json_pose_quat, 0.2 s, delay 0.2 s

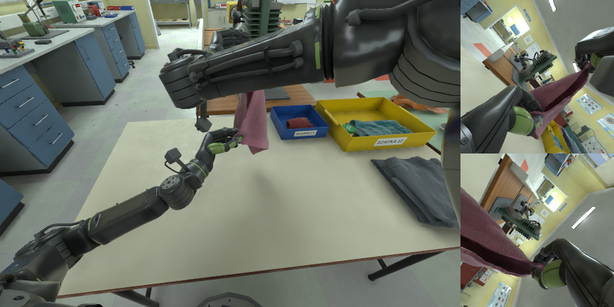R 572 48 395, 63 -78 0, 78 63 0, 0, tips 16 43 122, 21 57 125, 4 56 123, -12 53 122, -28 56 109. L 499 60 210, 46 -88 12, -88 -46 -5, 0, tips 16 -42 123, 21 -58 125, 4 -56 124, -12 -54 122, -28 -56 109. Base. Head 10 44. Camera 103 16 528, 71 12 -70, 17 -98 0
{"right": {"position": [0.572, 0.048, 0.395], "rotation": [0.638, 0.305, 0.639, -0.302], "gripper": 0.000, "thumb": [0.016, 0.043, 0.122], "index": [0.021, 0.057, 0.125], "middle": [0.004, 0.056, 0.123], "ring": [-0.012, 0.053, 0.122], "little": [-0.028, 0.056, 0.109]}, "left": {"position": [0.499, 0.060, 0.210], "rotation": [0.371, 0.558, -0.361, 0.648], "gripper": 0.000, "thumb": [0.016, -0.042, 0.123], "index": [0.021, -0.058, 0.125], "middle": [0.004, -0.056, 0.124], "ring": [-0.012, -0.054, 0.122], "little": [-0.028, -0.056, 0.109]}, "base": [0.000, 0.000, 0.000], "head": [0.174, 0.768]}

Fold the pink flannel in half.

{"right": {"position": [0.569, 0.041, 0.396], "rotation": [0.646, 0.274, 0.659, -0.271], "thumb": [0.017, 0.055, 0.117], "index": [0.020, 0.049, 0.122]}, "left": {"position": [0.497, 0.064, 0.211], "rotation": [0.389, 0.548, -0.385, 0.633], "thumb": [0.017, -0.055, 0.117], "index": [0.020, -0.049, 0.122], "middle": [0.004, -0.054, 0.123]}, "head": [0.176, 0.768]}
